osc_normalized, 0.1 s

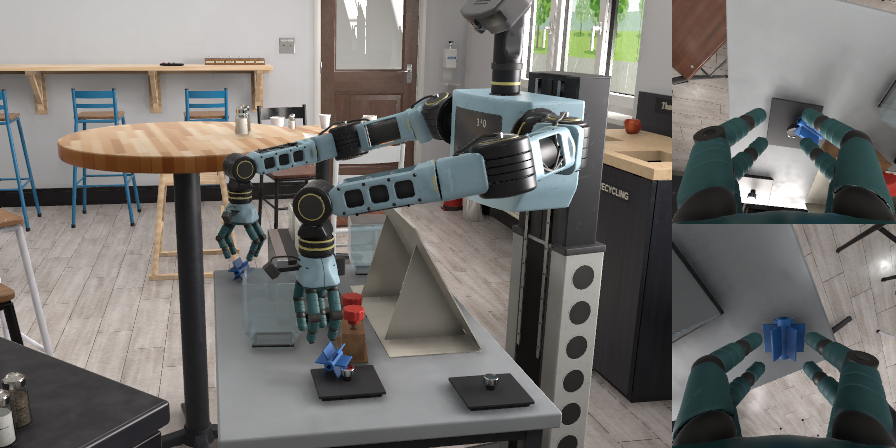R 552 -395 71, 0 0 -100, 80 -59 0, 44, tips 19 -30 131, 19 30 131, -19 30 131, -19 -30 131. L 562 268 132, 0 0 -100, 0 -100 0, 36, tips 18 26 131, 19 -26 131, -19 -26 131, -19 26 131. Base. Camera 925 1404 633, -32 -91 -26, -94 33 1

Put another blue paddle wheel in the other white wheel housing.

[0.001, -0.001, -0.017, 0.000, 0.000, 0.000, 0.22, 0.000, 0.000, 0.000, 0.000, 0.000, 0.000, 0.000, 0.000, 0.000, 0.000, 0.000, 0.000, 0.000, 0.000, 0.000, 0.000, 0.000, 0.000, 0.35, 0.000, 0.000, 0.000, 0.000, 0.000, 0.000, 0.000, 0.000, 0.000, 0.000, 0.000, 0.000, 0.000, 0.000, 0.000]
